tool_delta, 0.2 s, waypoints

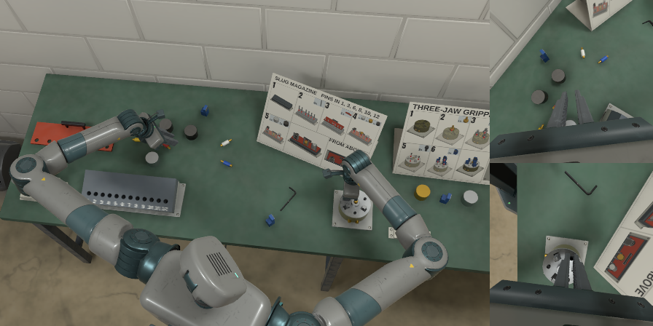R 263 1756 671, 0 100 -1, 14 1 99, 9. L -354 1725 890, 36 91 22, 53 0 -85, 19. Base. Camera 1846, -5 91 42, 100 5 0

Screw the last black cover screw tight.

R499499500499500565492 L500500500500500500500 B500500500
